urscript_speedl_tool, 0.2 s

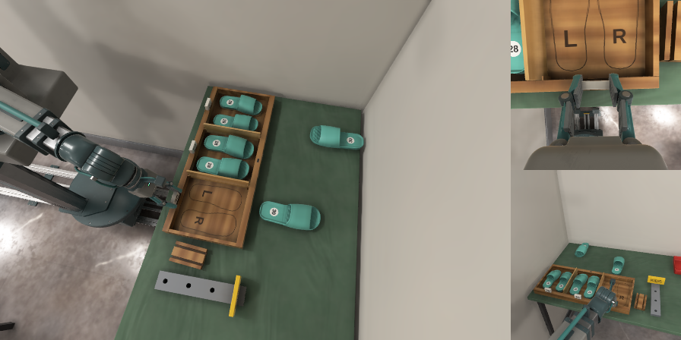R -258 752 252, 53 84 -10, -20 1 -98, 39. Base. Camera 810, 0 91 42, 100 0 0

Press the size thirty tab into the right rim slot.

speedl(in_tool([0.000, 0.000, 0.000, 0.00, -0.01, 0.00]), a=5)
rq_move(112)
set_base([0.000, 0.000, 0.00])
